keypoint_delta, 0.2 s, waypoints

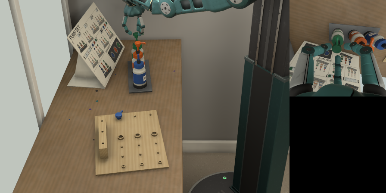R -85 892 1885, 3 100 1, -37 2 -93, 39, tips 0 -28 152, 24 14 152, -24 14 152. Base. Camera 1094, -3 56 83, 100 5 0

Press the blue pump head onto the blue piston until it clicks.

R490480470502500504498500496t500500500i500500500m500500500 B501500500
